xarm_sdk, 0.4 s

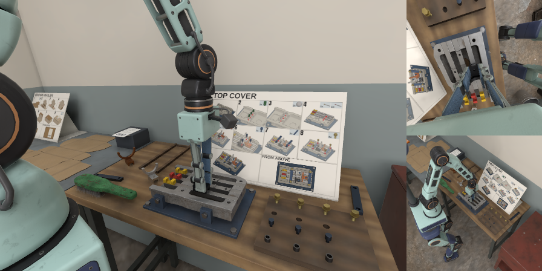R 375 2 77, -1 0 -100, -96 -26 1, 24. Base. Camera 53 -311 360, 68 64 -34, 67 -74 -6
arm.set_servo_cartesian([375.5, 1.6, 76.8, 179.4, 0.0, -74.7])
arm.set_gripper_position(145)
base.move(0.0, 0.0, 0.0)

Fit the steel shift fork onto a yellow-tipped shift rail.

arm.set_servo_cartesian([375.4, 1.7, 67.8, 179.4, 0.0, -74.6])
arm.set_gripper_position(72)
base.move(0.0, 0.1, 0.0)
